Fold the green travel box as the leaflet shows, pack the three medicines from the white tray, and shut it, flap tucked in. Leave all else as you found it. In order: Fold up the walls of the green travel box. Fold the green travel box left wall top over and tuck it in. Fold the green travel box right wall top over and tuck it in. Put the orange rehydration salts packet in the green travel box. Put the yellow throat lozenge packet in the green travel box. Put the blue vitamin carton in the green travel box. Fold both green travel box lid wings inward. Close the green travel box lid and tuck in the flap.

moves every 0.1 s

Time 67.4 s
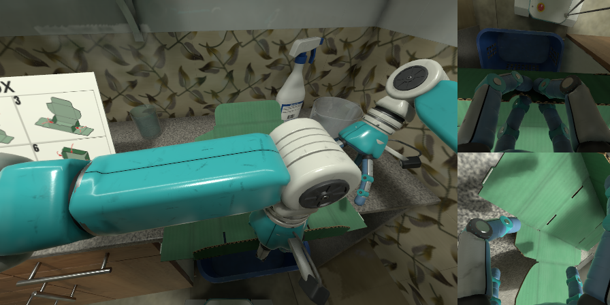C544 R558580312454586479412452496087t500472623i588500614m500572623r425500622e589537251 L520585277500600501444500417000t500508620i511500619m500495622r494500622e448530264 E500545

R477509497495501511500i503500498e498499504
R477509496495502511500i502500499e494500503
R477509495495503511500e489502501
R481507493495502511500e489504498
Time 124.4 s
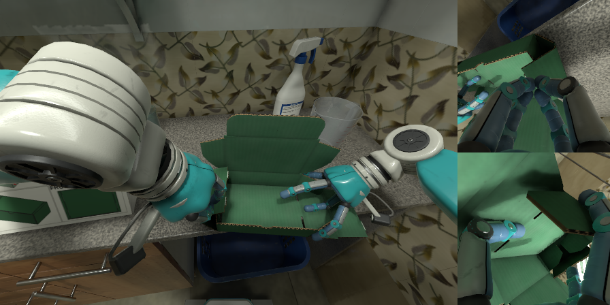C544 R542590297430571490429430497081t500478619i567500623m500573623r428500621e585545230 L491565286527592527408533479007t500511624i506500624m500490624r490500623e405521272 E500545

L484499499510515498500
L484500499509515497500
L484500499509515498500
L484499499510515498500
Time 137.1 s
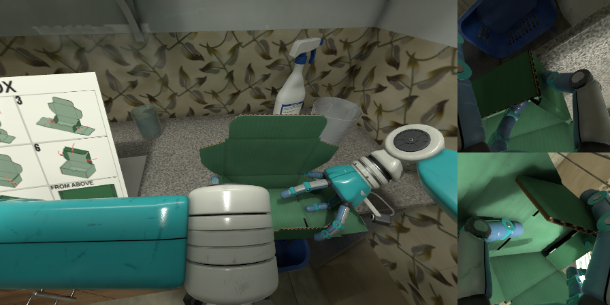C544 R543589297431571490429430497084t500476619i567500621m500573623r431500622e585545230 L501584284498591542404510473019t500518621i589500614m500486616r411500614e430535261 E500545

L504504501498497506500t500475487i494500504m500508499r506500504
L504502500498498505500t500478488i494500504m500502502r506500504
L504502500498498504500i497500502r506500503
L504502501497498504500t500486492i497500502m500498502r506500503
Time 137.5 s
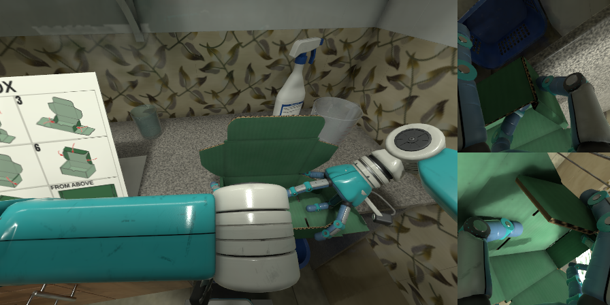C544 R543589297431572490428431497084t500475619i567500621m500573623r431500622e585545230 L500586284487591539405500468008t500511620i583500618m500490616r418500619e434535261 E500545

Rt500498504 L504501501497498504500t500492496m500493504
Rt500499505 L504501501497498504500t500496498m500489505r505500502
Rt500500505 L504501501498499503500t500498499m500488504
Rt500496505i489500502 Lt500499500m500490503
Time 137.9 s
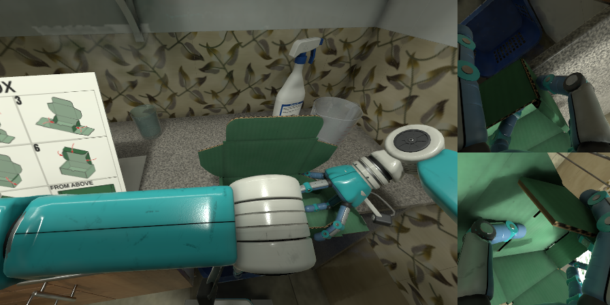C544 R543590297431572490428430497079t500480621i567500621m500573623r430500622e585545230 L500586284481592535406493466019t500513621i582500619m500481621r424500621e438535261 E500545

Rt500490504 Lt500499500i502500499m500492502r499500500
Rt500484503 L501501500t500496498m500499500r497500499
Lt500491495i503500498m500509496
Lt500486491i503500498m500519491
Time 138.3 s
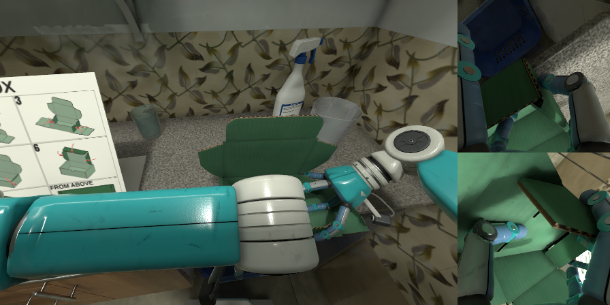C544 R543590297430571490429430498079t500480620i567500621m500573623r430500622e585545230 L500586284481592535406493466025t500514622i584500618m500476622r422500621e438535261 E500545

Lt500483490i502500499m500522489r501500500
Lt500484490i501500499m500515493r502500501
Lt500482490m500507498
Lt500487494m500499503r502500501
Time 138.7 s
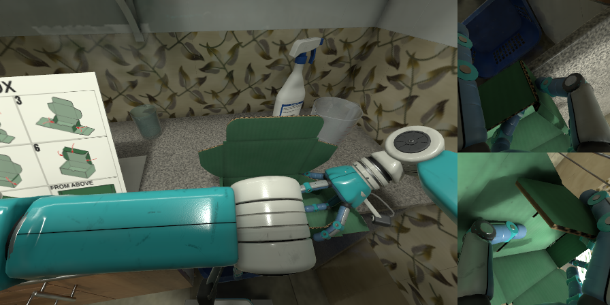C544 R543590297430571490429430498079t500480620i567500621m500573623r430500622e585545230 L499587284480592535406492466007t500510620i584500618m500490616r423500621e438535261 E500545

Lt500489495i497500502m500497503
Lt500491495i496500502m500495503
Lt500493496m500493503
Lt500495498i498500501m500491504
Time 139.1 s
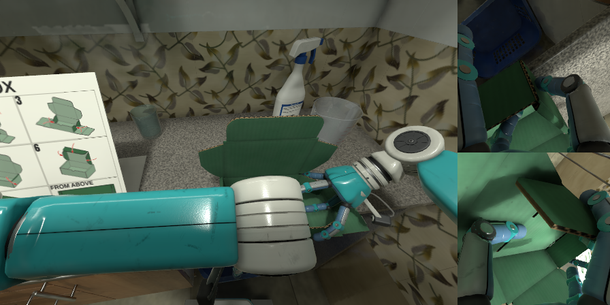C544 R543590297430571490429430498079t500480620i567500621m500573623r430500622e585545230 L499587284480592535406492466012t500511621i581500620m500485619r424500622e438535261 E500545

Lt500496498i498500501
Lt500496498i498500501m500495502r498500499
Lt500497499i500500499m500497501r496500498
Lt500498499i503500498m500497500r493500497
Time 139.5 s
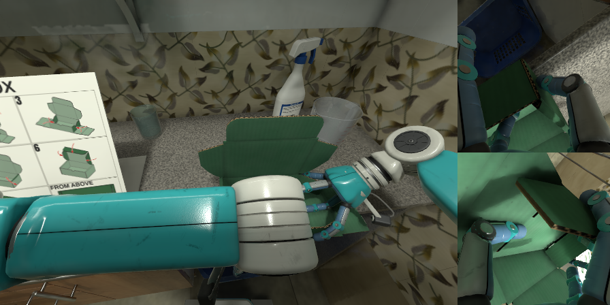C544 R543590297430571490429430498079t500480620i567500621m500573623r430500622e585545230 L500586284480592535406493466021t500513622i579500620m500478622r423500621e438535261 E500545

Lt500498499i506500496m500497500r492500496
Lt500498499i508500496r492500495
Li507500496m500498501r493500495
Lt500495498m500504499r495500497
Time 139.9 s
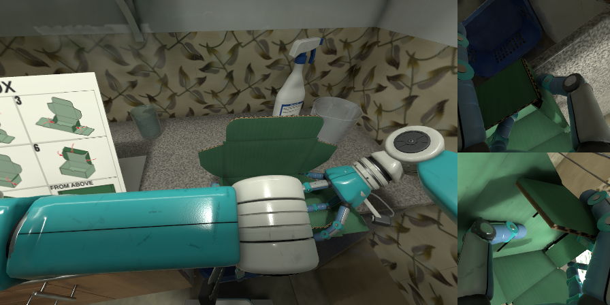C544 R543590297430571490429430498079t500480620i567500621m500573623r430500622e585545230 L500587284481592535406493466026t500514623i588500616m500475622r415500616e438535261 E500545

Lt500492496m500509497r501500501
L500501501500500497500t500488494m500515494r505500503
L499501502500502492500t500486492i501500500m500516493
L500502502499504489500t500486493i501500500m500511496r505500503
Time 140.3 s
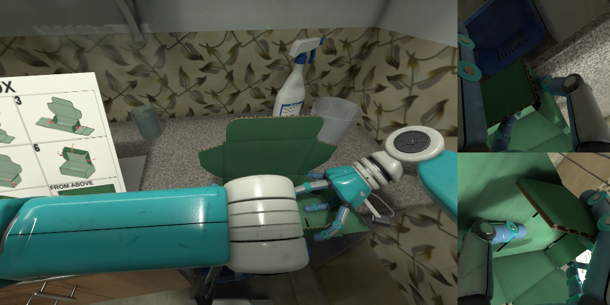C544 R543590297430571490429430498079t500480620i567500621m500573623r430500622e585545230 L499587284486593535406498467014t500512622i586500617m500484619r416500618e435535261 E500545

L501502503499504487500t500490495i499500500m500503499r506500503
L502502504499503487500t500493497m500497502r506500503
L502502504499504487500t500495499m500494503
L502503504500504487500t500497499i502500498m500493503e478499499
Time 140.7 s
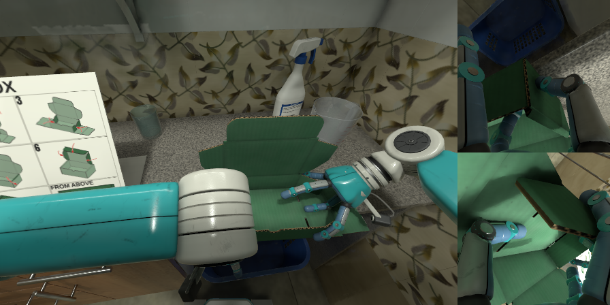C544 R543590297430571491429430498079t500480620i567500621m500573623r430500622e585545230 L499588285505594533405514473015t500511622i582500620m500483620r422500621e425536259 E500545

L502503504500504487500t500497499i505500496m500494502r498500499
L502502503499503490500t500497499i508500495m500496501r495500497
Lt500497499i509500494m500497501r492500496
L502501502500500498500t500496499i508500494m500501500r492500496
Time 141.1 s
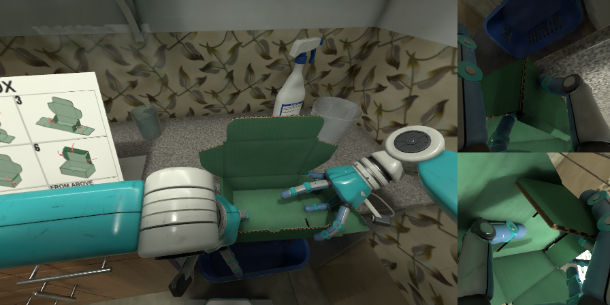C544 R543590297430571491429430498079t500480620i567500621m500573623r430500622e585545230 L499588285518593532406526476023t500513623i585500617m500477622r419500619e418535259 E500545

Lt500494498m500504499r496500498
Lt500493497i501500499m500506498r501500501
Lt500488493m500513494r502500501
L501501501t500481488m500522488r502500501
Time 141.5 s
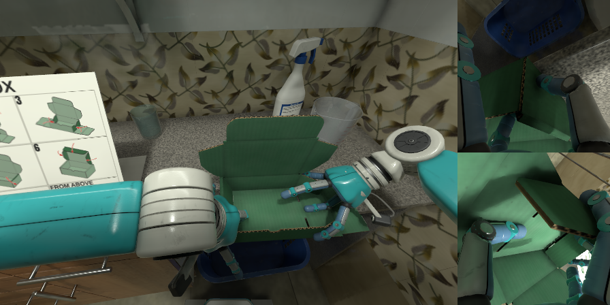C544 R543590297430571491429430498079t500480620i567500621m500573623r430500622e585545230 L499588285518593532407527476020t500512623i586500617m500479622r416500618e418535259 E500545

L501501501t500479486i501500499m500525486r503500501
L501500501t500480487i501500500m500519490r504500502
Lt500481488i499500500m500513494r505500503
L502499501r505500503
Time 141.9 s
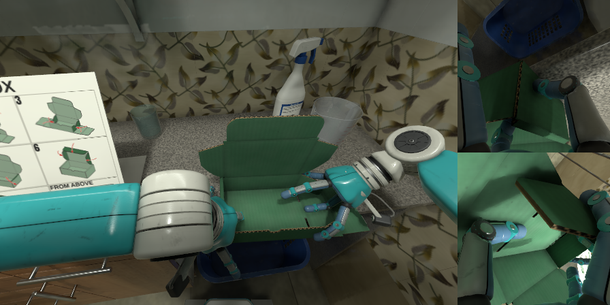C544 R543590297430571491429430498079t500480620i567500621m500573623r430500622e585545230 L498589285518593532407526476005t500507620i585500618m500488618r420500619e417535258 E500545

L501499501t500483489i499500500m500513493r505500502
L501499501i495500503m500514492r503500501
Li494500503m500515491r502500501
Li494500503
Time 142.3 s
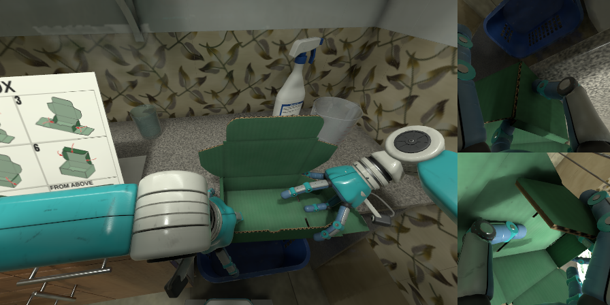C544 R543590297430571490429430498079t500480620i567500621m500573623r430500622e585545230 L498589285518593532407527476005t500506620i581500619m500488619r424500622e416535258 E500545

hold
Li497500501
hold
hold
L501499501500500504500
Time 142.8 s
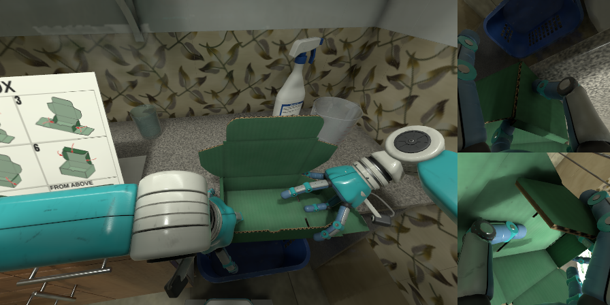C544 R543590297430571491429430498079t500480620i567500621m500573623r430500622e585545230 L498589285518593532406526476005t500505620i576500621m500487619r424500622e416535258 E500545

L502499501500500508500
L502500501499500509500t500482488m500518489
L502500501499500510500
L502500501499500510500m500517490
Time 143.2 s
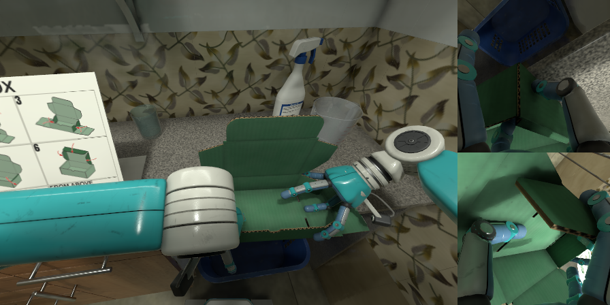C544 R543590297430571491429430498079t500480620i567500621m500573623r430500622e585545230 L498589285504595531404512476004t500505621i576500621m500488618r424500622e423535261 E500545

L502501501499500510500
L502501500499500510500
L501501500499500510500
L501502500499500510500m500516492
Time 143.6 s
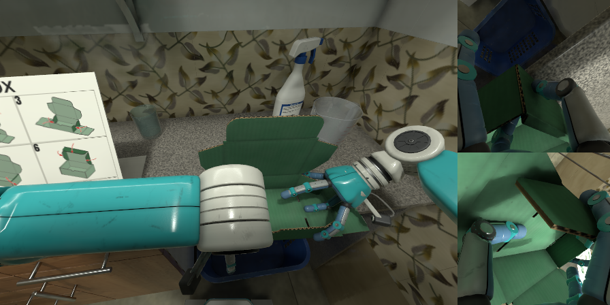C544 R543590297430571490429430498079t500480620i567500621m500573623r430500622e585545230 L498589285490595530403498476004t500505621i576500621m500488618r424500622e430534263 E500545

L501502500499500510500
L501502500499500510500
L501502500499500510500
L500502500t500481486m500515492
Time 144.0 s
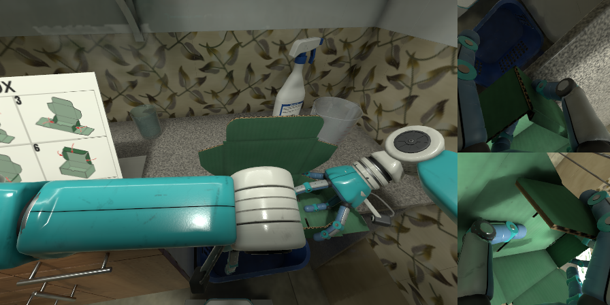C544 R543590297430571491429430498079t500480620i567500621m500573623r430500622e585545230 L498589285477593530404484476004t500506621i576500621m500488618r424500622e437533264 E500545

L500502500499500503500
hold
hold
L499502500501499495500t500483487m500514493
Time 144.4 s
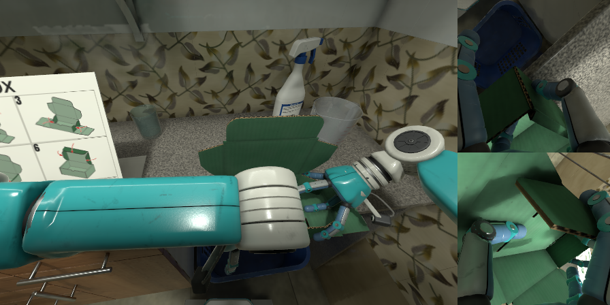C544 R543590297430571491429430498079t500480620i567500621m500573623r430500622e585545230 L498589285477593530404484476004t500505621i576500621m500488618r424500622e438533264 E500545

L498502500502498489500t500484489m500511495
L498502500503498487500t500486490m500509496
L498502500503498487500t500487491m500508497
L498502500503498486500t500488492m500507497
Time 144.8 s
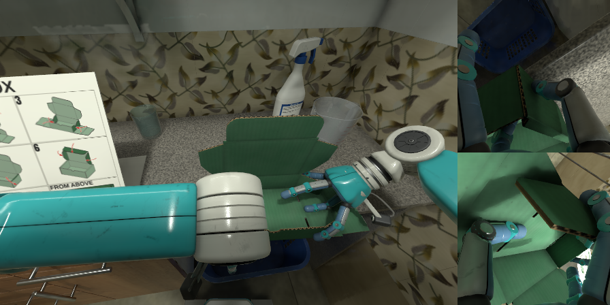C544 R543590297430571491429430498079t500480620i567500621m500573623r430500622e585545230 L498589285495594534404505472004t500505621i576500621m500487619r424500622e429535261 E500545

L499502500503498486500
L499502500503497486500t500489493
L499502500503497486500
L499502501503498487500t500490494
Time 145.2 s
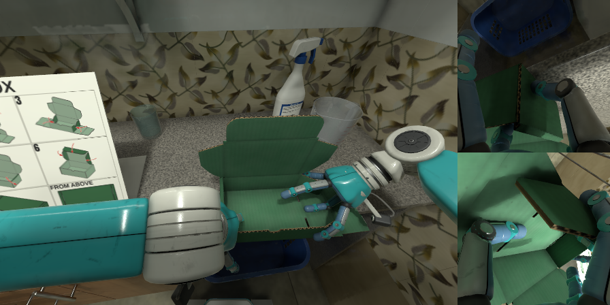C544 R543590297430571491429430498079t500480620i567500621m500573623r430500622e585545230 L497590285513592538408526470005t500504620i576500621m500485620r424500622e419537257 E500545

L500502501503498486500
L500502501503497486500
L500502501503497487500
L501502501502498491500
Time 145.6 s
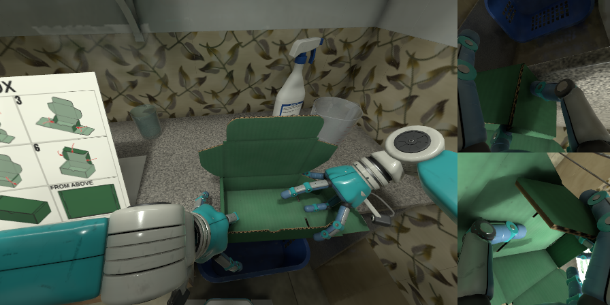C544 R543590297430571491429430498079t500480620i567500621m500573623r430500622e585545230 L497590285529586542416544468006t500503620i576500621m500483621r424500622e411538251 E500545

Lt500493496m500512494
L502501501500500499500
hold
R500503499 Lm500514493
R505498499500501499500 L501500501
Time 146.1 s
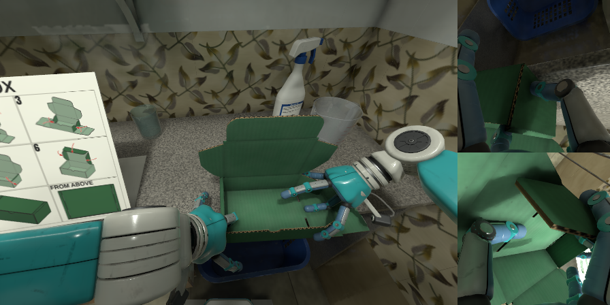C544 R543590297430571490429430498080t500480620i567500621m500573623r430500622e585545230 L497590285530585542416545469006t500503620i576500621m500483621r424500622e410538250 E500545

R510492499501501499500
R513486500502501498500
R515483501503501498500 Lt500496497m500515492
R516483501503502498500t500501500e506499496 L496500499
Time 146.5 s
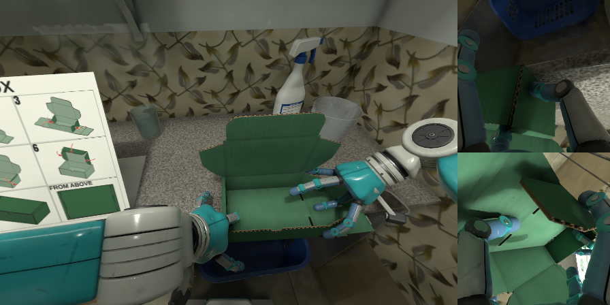C544 R547585296432573494427432497090t500469623i565500621m500573623r430500622e587545227 L498590285531585542417545469006t500502619i576500621m500483622r424500622e410538250 E500545

R516484501502503497500t500509497e504500496 Lm500516491
R516485500499506495500t500508498i494500500r507500501 Le499499502
R518486500497509493500t500501500r506500501
R519486501496511492500i498500500
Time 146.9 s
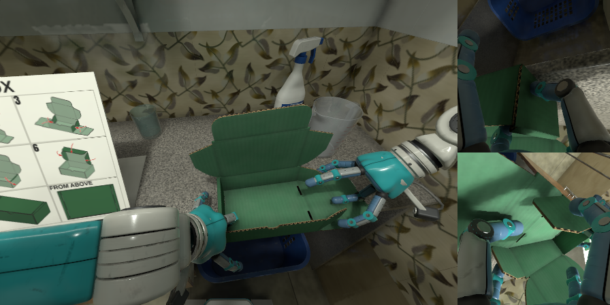C544 R555579297437578499422437504084t500475622i555500623m500573623r439500624e590545225 L497590285530585542417545468006t500503620i576500621m500484621r424500622e409537251 E500545

R519487501496512491500t500497501
R520487501496513491500t500498501e512497498
R518488500495512492500e517495499
R511492500497507495500e512496500
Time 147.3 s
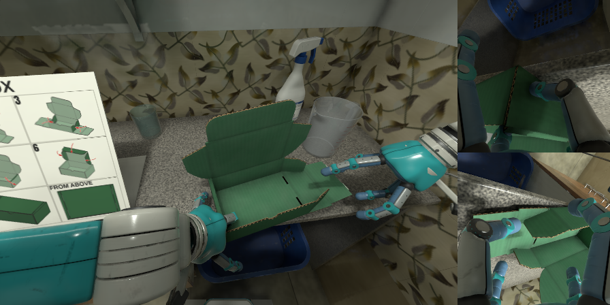C544 R564574297448585504417449523087t500472623i555500623m500573623r441500624e595543224 L497590285530585542417545468005t500503619i576500621m500484621r424500622e409537251 E500545

Re504498500
Lt500496499m500515492
hold
Rt500509499i491500500m500498499r507500499
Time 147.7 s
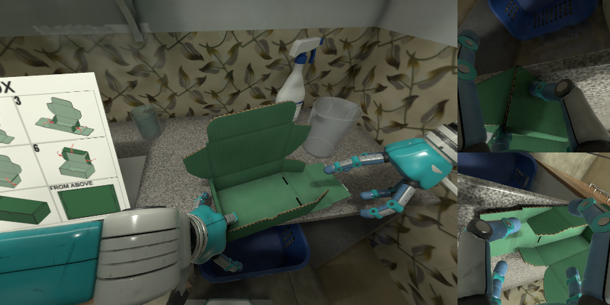C544 R565574297450586505417450525088t500472623i555500623m500573623r441500624e596543224 L497590285530585542417545468005t500503620i576500621m500484621r424500622e410537251 E500545

Rt500514501i484500501m500489503r519500501 Lm500516491
Rt500514501i493500504m500481505r514500503
Rt500512500i493500503m500481504r510500502
Rt500507499i493500503m500481503r511500502
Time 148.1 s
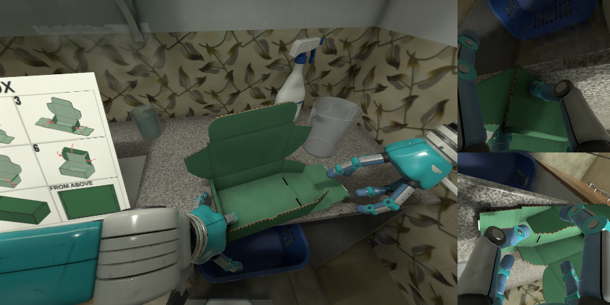C544 R565574297450586505417450525058t500486624i545500626m500558627r456500626e596543225 L497590285530586542417545468005t500502620i576500621m500484621r424500622e410537251 E500545

Ri489500501m500480501r513500500
Ri488500501m500481500r513500501
Ri488500500m500482499r513500500
Ri488500500m500484499r513500499 Lm500517490
